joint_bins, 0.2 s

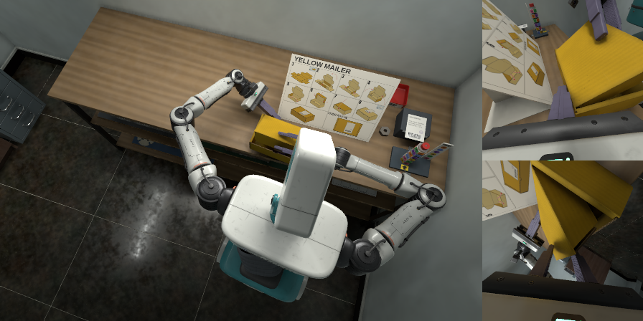R joints 80 34 -90 122 -112 31 -15, 382 122 934, 15 85 -51, -89 -11 -43, 46. L joints 79 50 -93 69 -36 73 -95, 512 181 853, -11 -81 -57, -99 14 -1, 0. Torso joints 288. Base. Camera -98 35 2035, 29 17 -94, 40 -91 -4

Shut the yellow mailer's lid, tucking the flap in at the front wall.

129 127 128 128 127 130 129 90 128 128 128 129 128 128 128 0 128 128 128 128
